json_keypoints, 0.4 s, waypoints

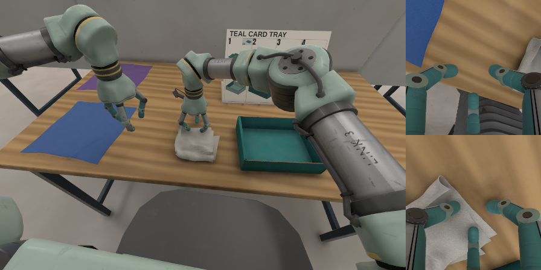R 544 109 816, 1 0 -100, 51 -86 1, 44, tips 0 -30 146, 26 15 146, -26 15 146. L 432 291 929, 0 0 -100, 83 -56 0, 51, tips 0 34 147, 29 -17 147, -29 -17 147. Base. Head 9 49. Camera 103 14 1278, 65 10 -75, 15 -99 0
{"right": {"points": [543.5, 109.4, 936.1, 527.9, 136.4, 815.9, 560.8, 81.4, 816.4], "thumb": [0.0, -29.9, 146.3], "index": [26.0, 15.0, 146.5], "middle": [-26.2, 15.2, 146.3]}, "left": {"points": [432.1, 290.9, 1049.2, 461.5, 270.8, 929.3, 402.7, 310.5, 929.1], "thumb": [0.0, 33.6, 146.8], "index": [29.0, -17.0, 146.8], "middle": [-28.7, -16.5, 146.8]}, "base": [0.0, 0.0, 0.000], "head": [0.149, 0.849]}

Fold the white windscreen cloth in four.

{"right": {"points": [543.8, 109.5, 933.8, 532.1, 129.7, 813.7, 556.9, 88.3, 814.0], "thumb": [0.0, -14.8, 146.8], "index": [26.6, 15.2, 146.6], "middle": [-16.1, 9.5, 146.8]}, "left": {"points": [432.3, 291.0, 1049.1, 461.6, 271.0, 929.2, 403.0, 310.5, 929.0], "thumb": [0.0, 33.4, 146.8], "index": [28.9, -17.0, 146.9], "middle": [-28.6, -16.4, 146.9]}, "base": [0.0, 0.1, 0.000], "head": [0.152, 0.850]}
